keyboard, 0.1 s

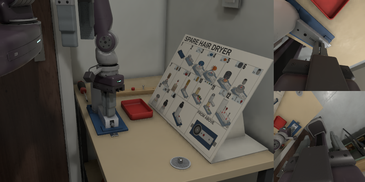R -113 90 541, 1 100 0, -22 0 -97, 71. L -89 371 800, 0 100 -7, 74 -4 -67, 8. Base. Camera 429, 0 35 94, 100 0 0

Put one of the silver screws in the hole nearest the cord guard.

L> z15
